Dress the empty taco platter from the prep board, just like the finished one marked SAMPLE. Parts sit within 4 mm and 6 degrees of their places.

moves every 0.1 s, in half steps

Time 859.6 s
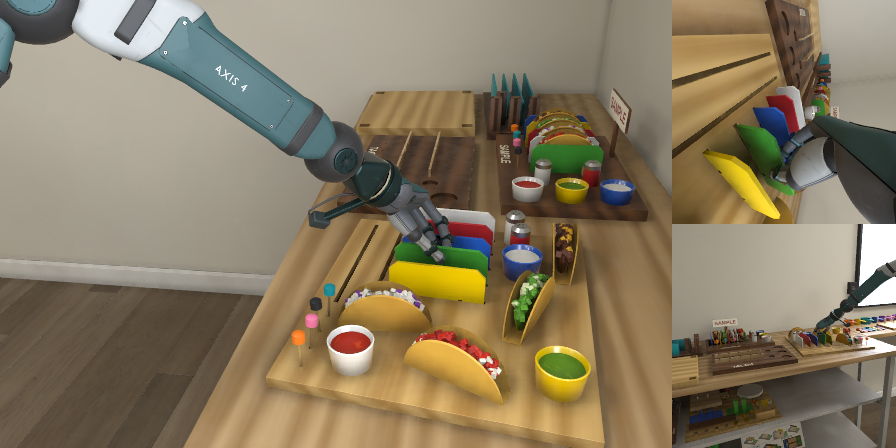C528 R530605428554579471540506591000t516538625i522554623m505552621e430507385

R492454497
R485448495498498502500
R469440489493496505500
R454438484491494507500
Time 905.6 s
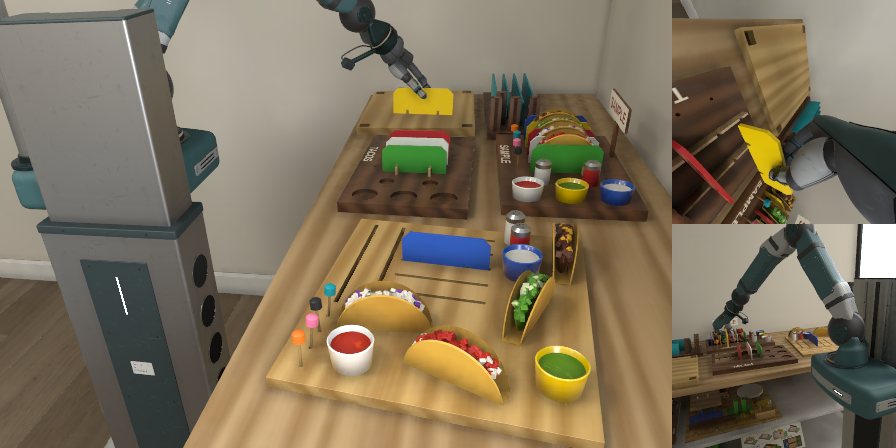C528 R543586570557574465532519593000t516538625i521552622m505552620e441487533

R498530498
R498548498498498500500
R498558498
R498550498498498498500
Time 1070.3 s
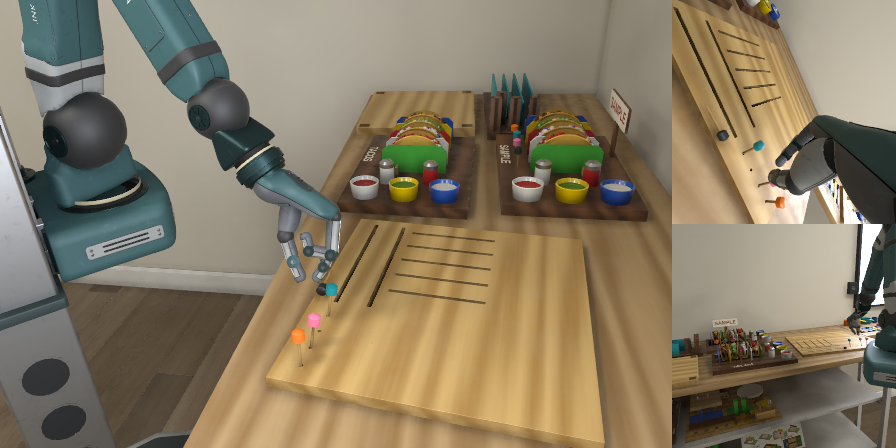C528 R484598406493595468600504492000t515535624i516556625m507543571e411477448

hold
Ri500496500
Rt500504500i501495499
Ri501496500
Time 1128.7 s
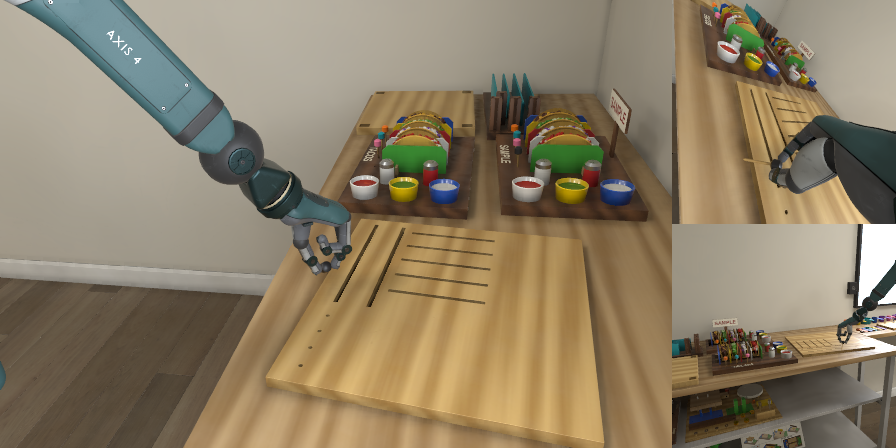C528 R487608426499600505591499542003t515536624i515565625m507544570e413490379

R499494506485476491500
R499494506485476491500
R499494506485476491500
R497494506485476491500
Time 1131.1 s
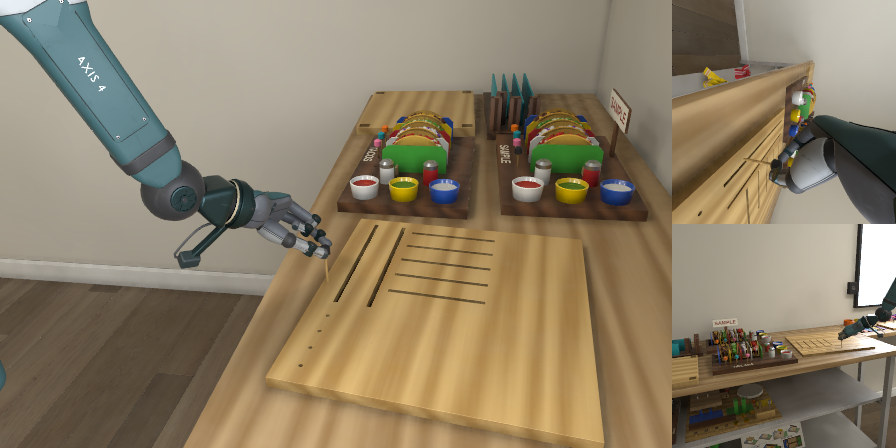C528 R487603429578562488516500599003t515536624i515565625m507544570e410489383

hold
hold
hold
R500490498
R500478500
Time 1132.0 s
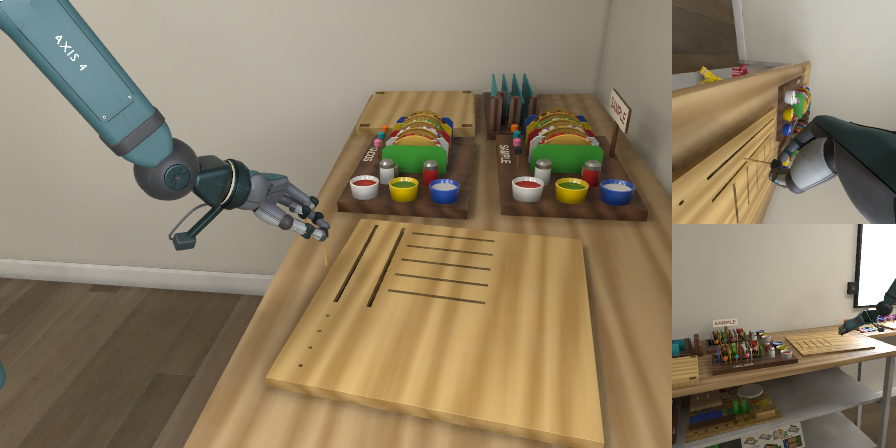C528 R486595429578562488516500599003t515536624i515565625m507544570e404485379

R502486500
hold
hold
hold
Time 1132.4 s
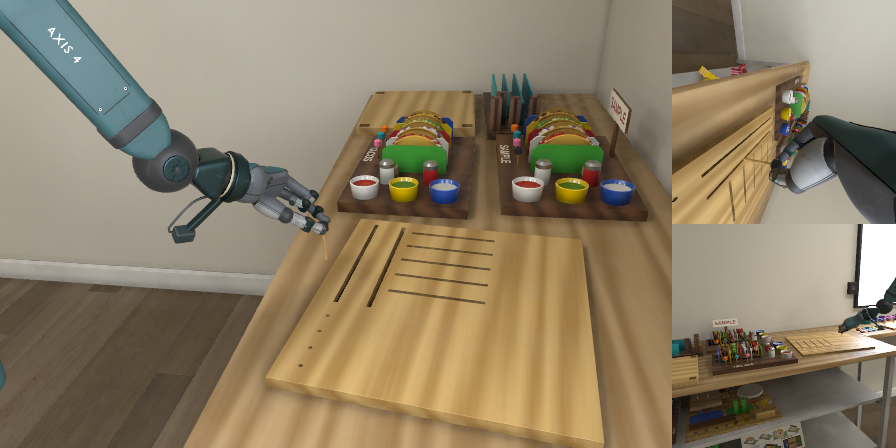C528 R487593429578562488516500599003t515536624i515565625m507544570e403485378

B503500500
B511500500
B523500500
B536500500
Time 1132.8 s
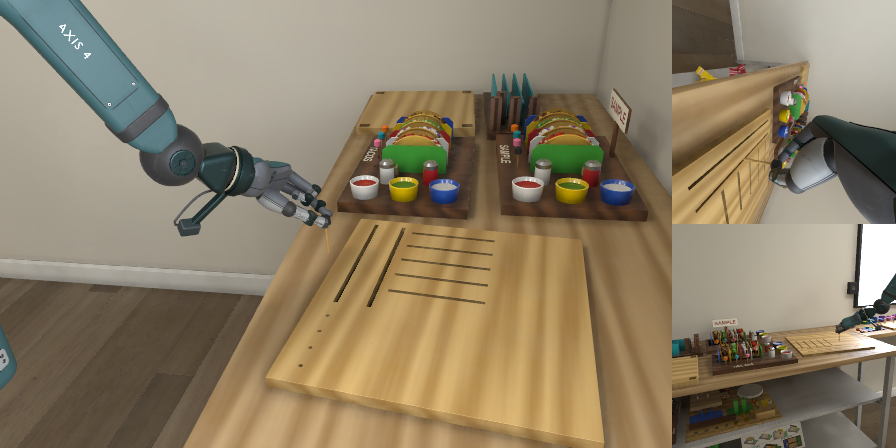C528 R488593436578562488516500599003t515536624i515565625m507544570e404485383

B546500500
B553500500
B559500500
R500500500 B563500500
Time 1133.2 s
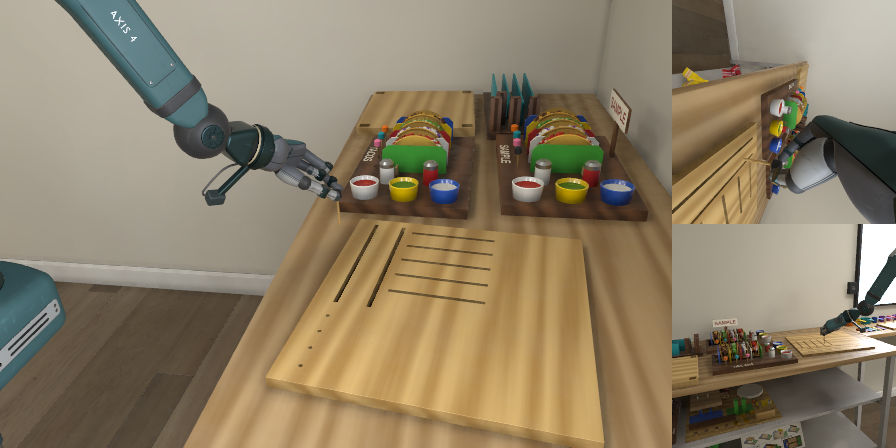C528 R492593460578562488516500599003t515536624i515565625m507544570e408485406

B563500500
B562500500
B558500500
B551500500
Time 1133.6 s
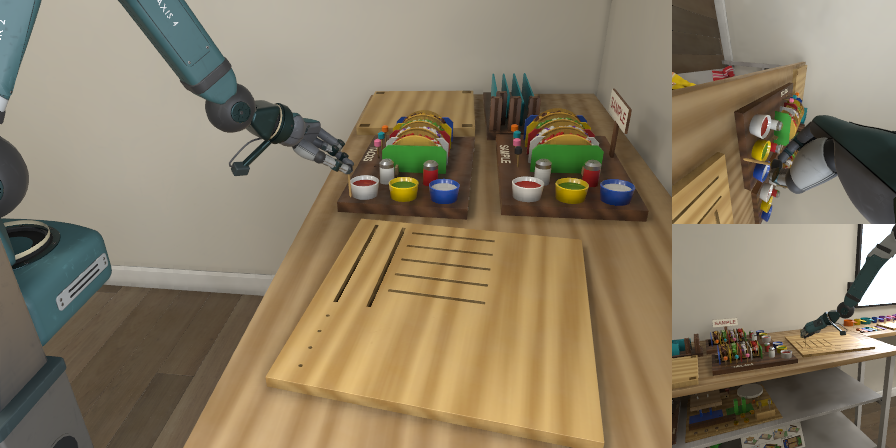C528 R497593486578562487516500599003t515536624i515565625m507544570e413485433

B543500500
B533500500
B521500500
B509500500
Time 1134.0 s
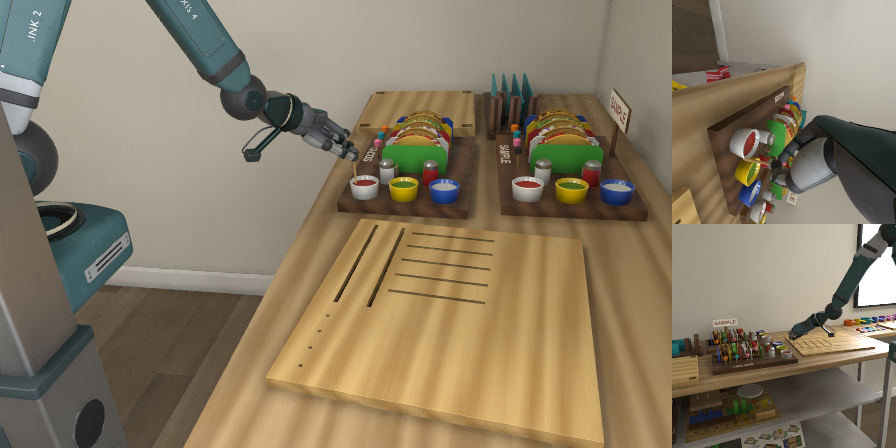C528 R500593499578562487516500599003t515536624i515565625m507544570e416485447

hold
hold
hold
hold
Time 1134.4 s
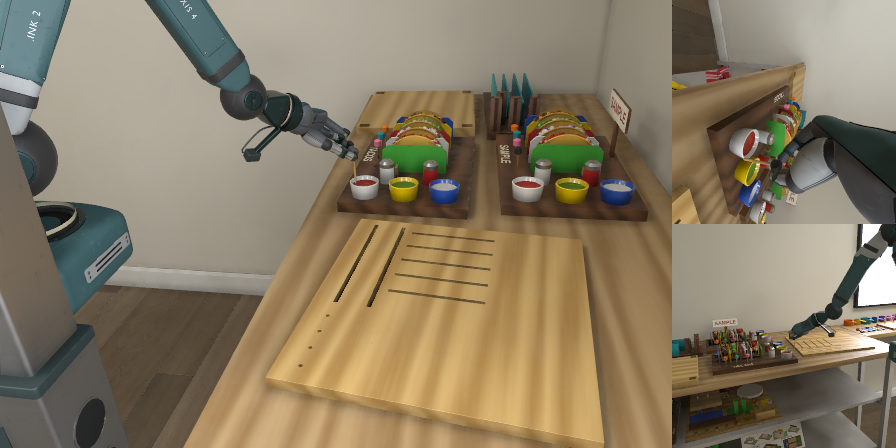C528 R500593499578562488516500599003t515536624i515565625m507544570e416485448

R504496511
R508492526502498500500
R512490547504496501500
R517488564504494501500
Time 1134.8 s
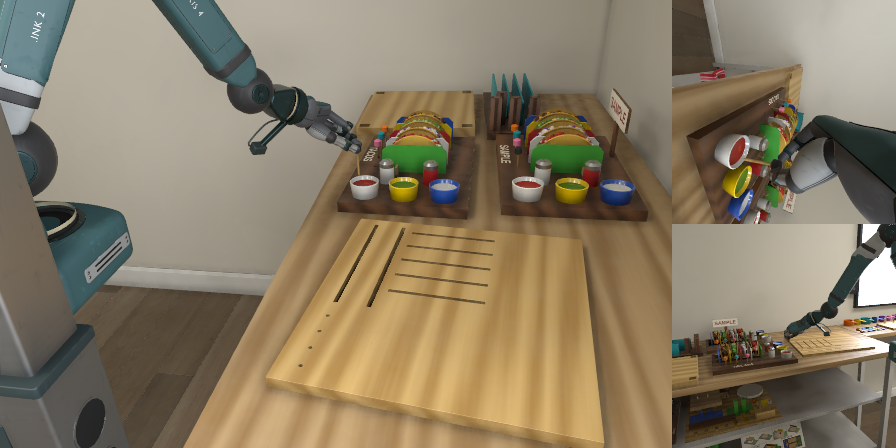C528 R501591504578562490514498599003t515536624i515565625m507544570e417485449

R521490577506492501500
R524494585508494501500
R523500591508494501500
R521508589506492501500
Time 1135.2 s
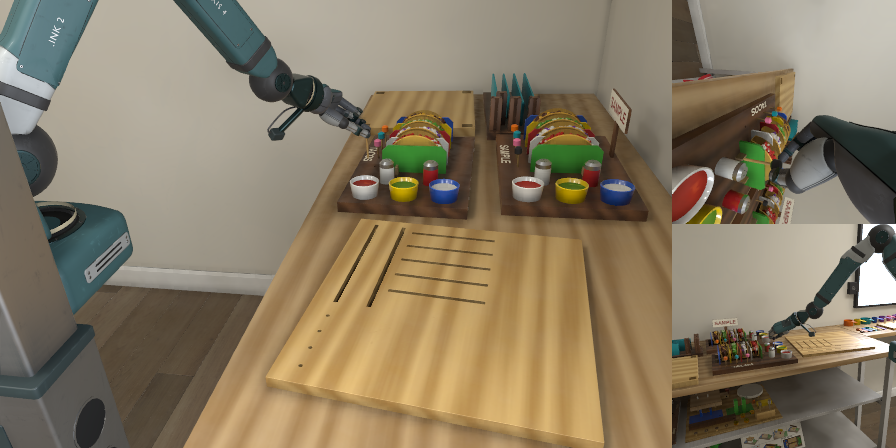C528 R507590522577563496510494599003t515536624i515565625m507544570e421490457

R522518587506494501500
R520528583506494501500
R515532567506496501500
R510532550
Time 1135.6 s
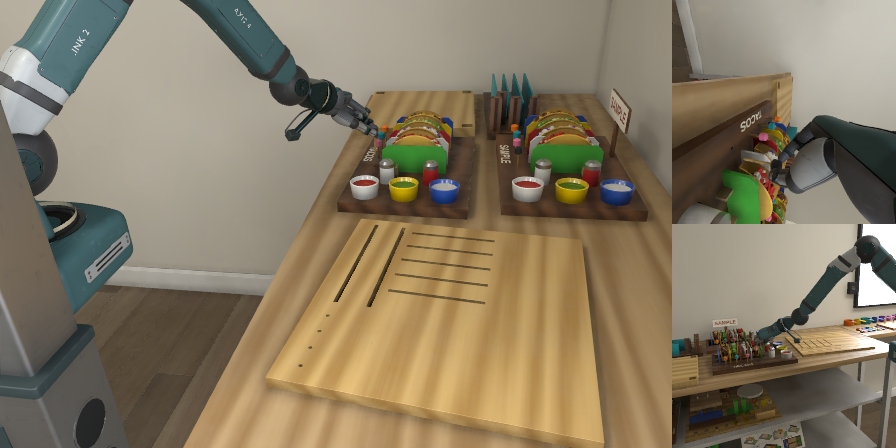C528 R512597541576564502506490599003t515536624i515565625m507544570e428499467

R503530527502498500500
R498526510
R498514502
hold
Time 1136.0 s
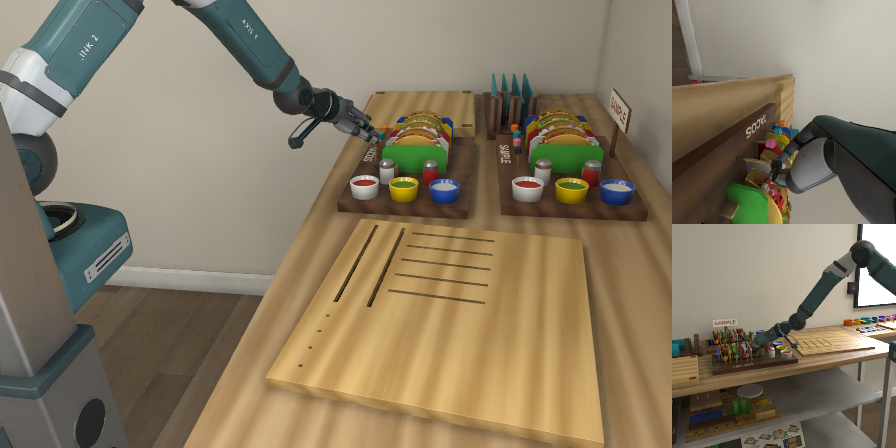C528 R512601543576564503505489599003t515536624i515565625m507544570e430503470

hold
R500508500499500504500
R500512500499502506500
R500512500
R500510500500500502500
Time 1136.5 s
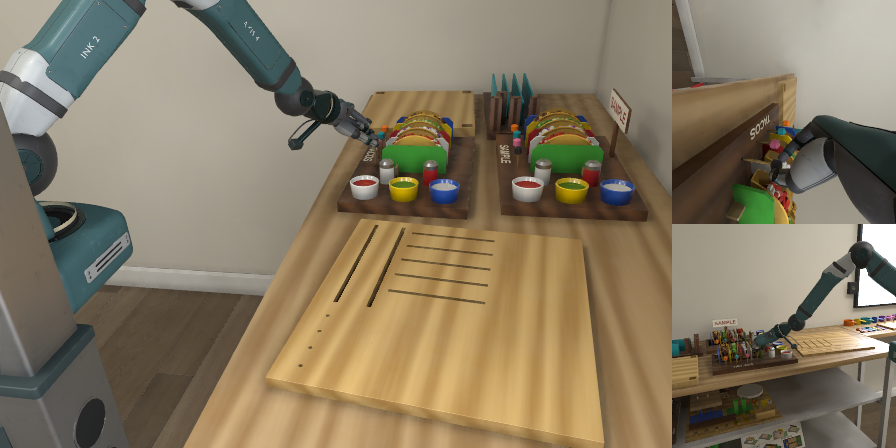C528 R512603543575566502506490599003t515536624i515565625m507544570e431504471

R500510500
R500508500
hold
hold
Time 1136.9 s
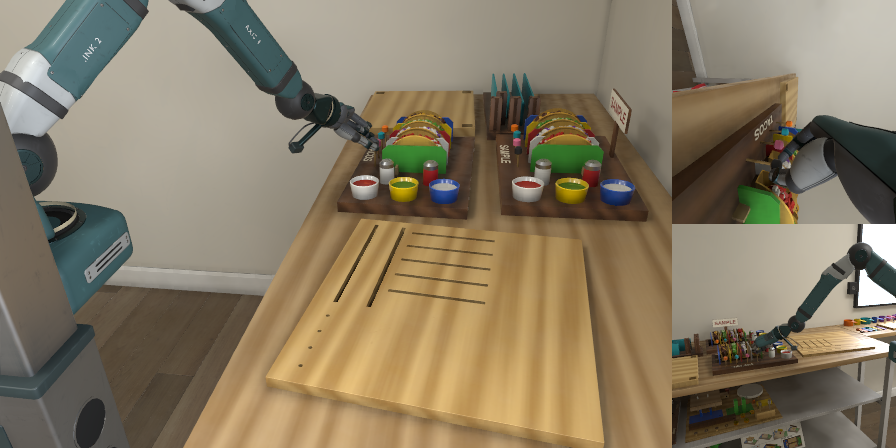C528 R512605543574567502506490599003t515536624i515565625m507544570e431505471

R500500500
hold
hold
R496504497
R494506497
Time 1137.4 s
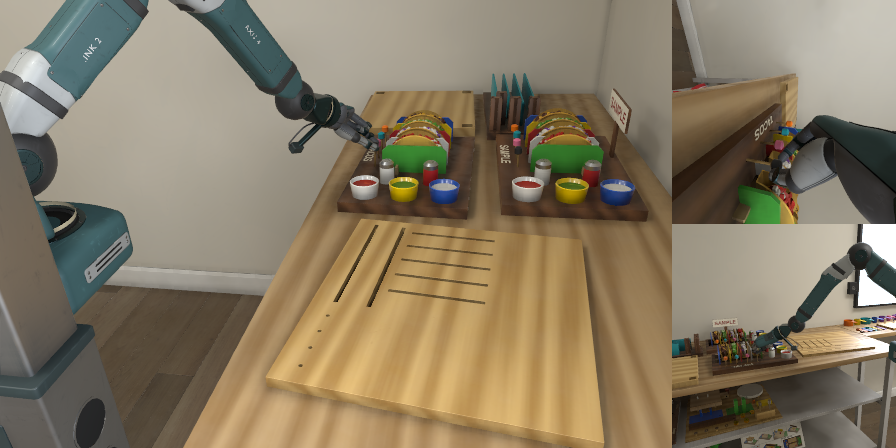C528 R512605543574567502506490599003t515536624i515565625m507544570e431505471

R494508497
R496508497
R498508498
R500508500
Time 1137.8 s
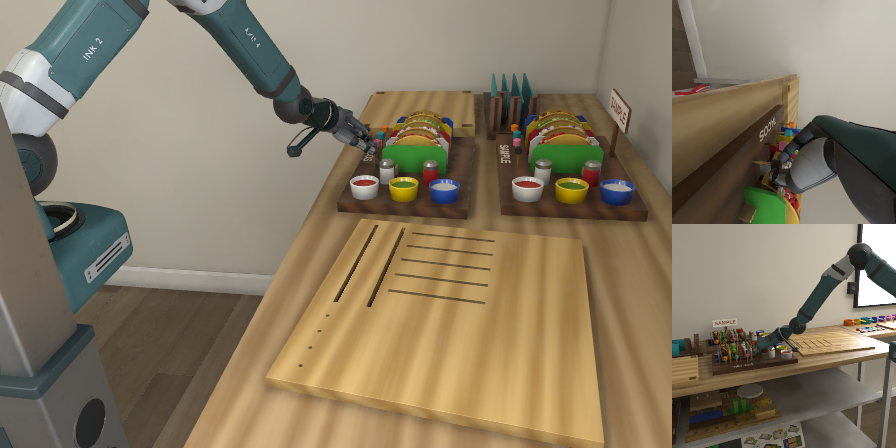C528 R511607542574567502506490599003t515536624i515565625m507544570e431505472

hold
hold
hold
Rt500499500i500501500
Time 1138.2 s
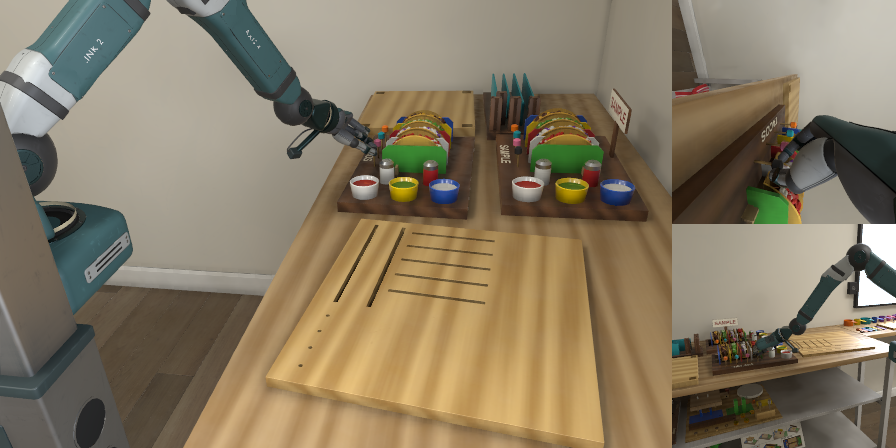C528 R511607542574567502506490599003t515536624i515565625m507544570e432506472

Rt501498500
Rt501498500
Rt501497501i500501500
Rt500497500
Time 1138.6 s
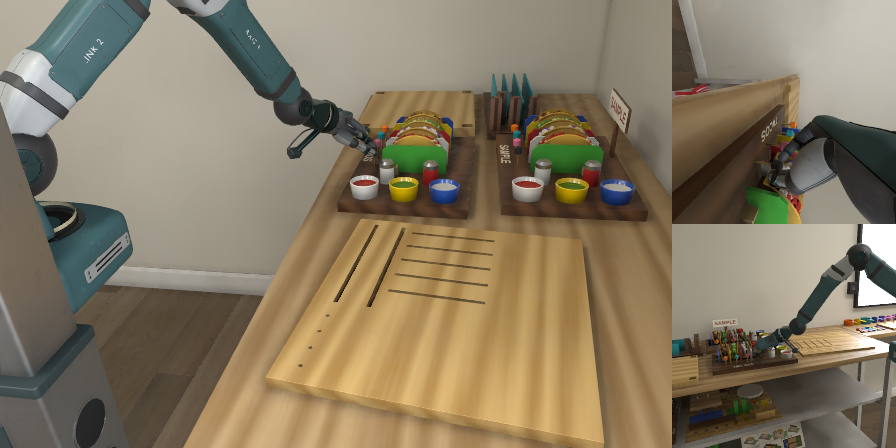C528 R511607542574567502506490599005t516534624i515566625m507544570e432506472

Rt499498500
Rt499498500
Rt499497500i501501500
hold
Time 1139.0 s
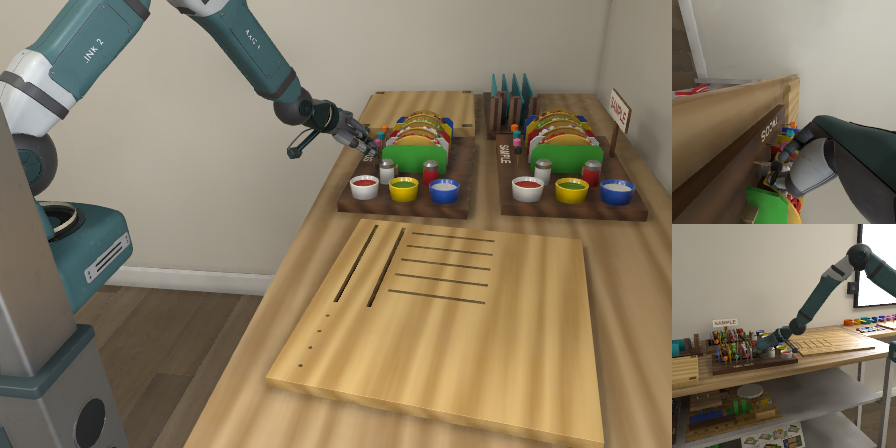C528 R511607542574567502506490599008t515532624i515566625m507544570e432506472

Rt499498500
Rt499497500
Ri501501500
Rt501492500i499505500m500500504
Rt501488500i499510500
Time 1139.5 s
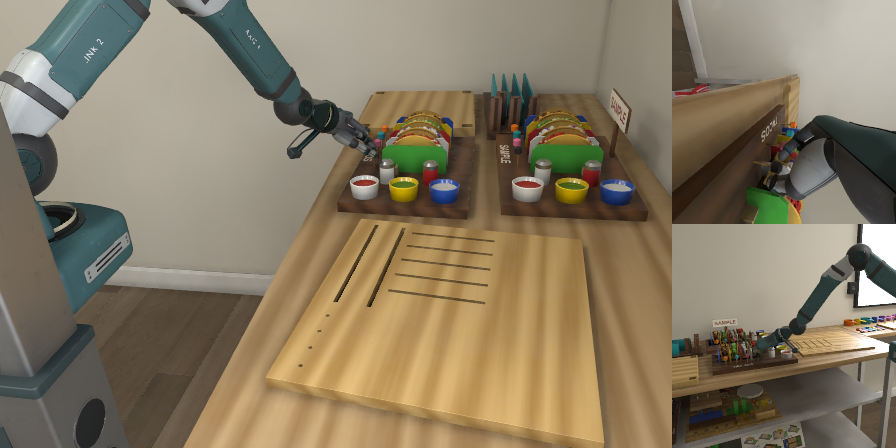C528 R511607542574567502506490599015t514526624i516569625m507544571e432506472

hold
hold
hold
hold
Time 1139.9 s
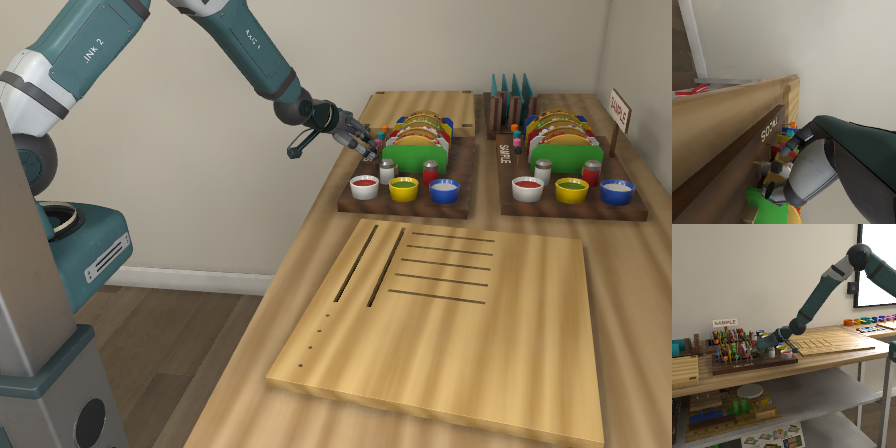C528 R511607542574567502506490599029t515516624i515577625m507544574e432506472

hold
R500496500
R500492500
R500484498
R498474498
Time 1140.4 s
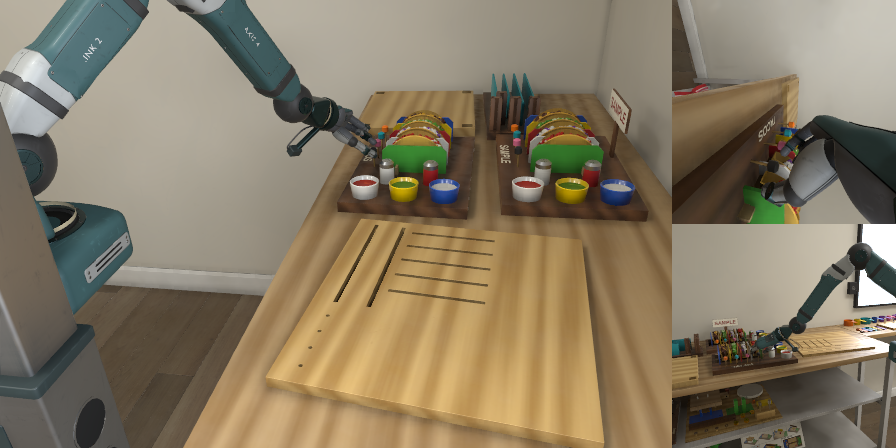C528 R511605542574567502506490599030t515516624i515577625m507544574e431505471

R484462497500498500500
R468452495
R457438493500496500500
R453432492500496500500
